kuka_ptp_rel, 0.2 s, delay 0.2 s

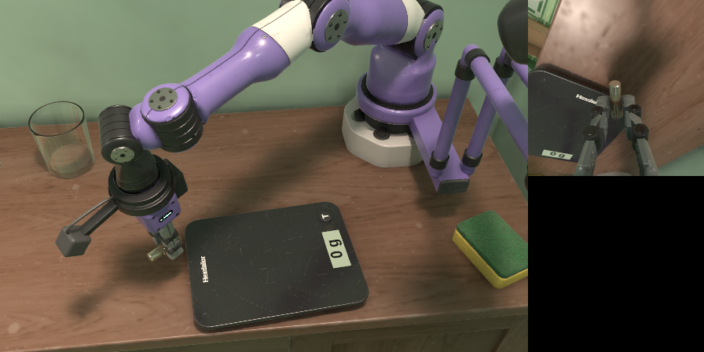R joints -39 58 46 32 83 150, 348 233 65, -8 -15 -99, 62 -78 7, 14. Camera 267 673 623, -6 -69 -72, -100 10 0

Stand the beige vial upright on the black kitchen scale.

PTP_REL {A1 1.05, A2 -6.55, A3 10.00, A4 -12.20, A5 -4.98, A6 3.48}
GRIP(0.0)
